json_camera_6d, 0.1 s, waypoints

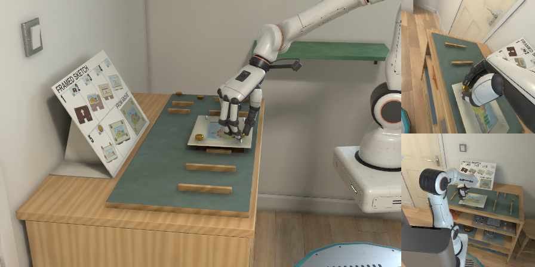R 123 -7 1487, 0 92 40, -81 24 -54, 16, tips 22 49 176, 33 86 177, 9 86 177, -14 60 80, -31 59 72. Base. Camera 664, -1 -92 -39
{"arm": {"position": [0.123, -0.007, 1.487], "rotation": [0.593, 0.321, -0.739, -0.805, 0.237, -0.543], "gripper": 0.016, "thumb": [0.022, 0.049, 0.176], "index": [0.033, 0.086, 0.177], "middle": [0.009, 0.086, 0.177], "ring": [-0.014, 0.060, 0.080], "little": [-0.031, 0.059, 0.072]}, "base": [0.000, 0.000, 0.000]}

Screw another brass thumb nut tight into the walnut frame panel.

{"arm": {"position": [0.123, -0.003, 1.489], "rotation": [0.592, 0.314, -0.742, -0.806, 0.232, -0.545], "gripper": 0.001, "thumb": [0.022, 0.060, 0.173], "index": [0.032, 0.080, 0.175], "middle": [0.009, 0.081, 0.175], "ring": [-0.014, 0.061, 0.080], "little": [-0.030, 0.059, 0.073]}, "base": [0.000, 0.000, 0.000]}
